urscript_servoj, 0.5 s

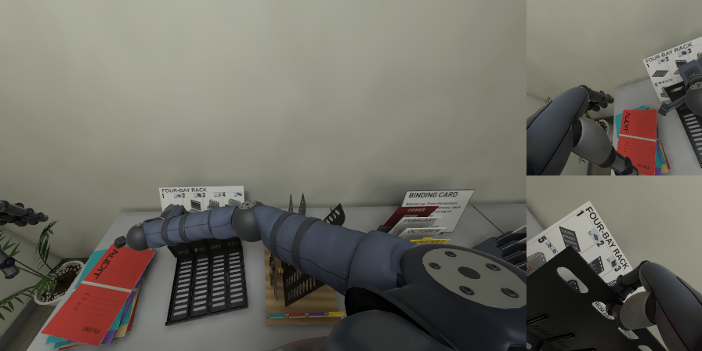R joints 62 -16 -93 47 16 -86 83, 605 86 1043, 12 -32 -94, 96 -20 19, 0, tips 14 43 122, 24 54 125, 6 54 126, -10 43 56, -22 42 51. L joints 48 65 -22 127 65 -98 43, 468 309 1329, 0 0 -100, -100 0 0, 96, tips 15 12 123, 21 -106 124, 4 -106 125, -12 -107 122, -28 -104 102. Torso joints 938. Base. Head -26 43. Camera 124 -37 1654, 66 -32 -68, -43 -90 0
servoj([1.0833, -0.2860, -1.6146, 0.8233, 0.2766, -1.5016, 1.4494]) # right
rq_move(255) # right
set_thumb([0.014, 0.043, 0.122]) # right
set_index([0.024, 0.054, 0.125]) # right
set_middle([0.006, 0.054, 0.126]) # right
set_ring([-0.010, 0.043, 0.056]) # right
set_little([-0.022, 0.042, 0.051]) # right
servoj([0.8451, 1.1290, -0.3864, 2.2136, 1.1275, -1.7020, 0.7436]) # left
rq_move(0) # left
set_thumb([0.015, 0.012, 0.123]) # left
set_index([0.021, -0.106, 0.124]) # left
set_middle([0.004, -0.106, 0.125]) # left
set_ring([-0.012, -0.107, 0.122]) # left
set_little([-0.028, -0.104, 0.102]) # left
set_torso([0.938])
set_base([0.000, 0.000, 0.0000])
set_head([-0.4488, 0.7520])

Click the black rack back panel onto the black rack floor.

servoj([1.0902, -0.2778, -1.6082, 0.8527, 0.2799, -1.5245, 1.4457]) # right
set_thumb([0.020, 0.081, 0.098]) # right
set_index([0.018, 0.032, 0.114]) # right
set_middle([0.004, 0.031, 0.111]) # right
servoj([0.8424, 1.1331, -0.3829, 2.2199, 1.1301, -1.7017, 0.7471]) # left
set_base([0.000, 0.000, 0.0003])
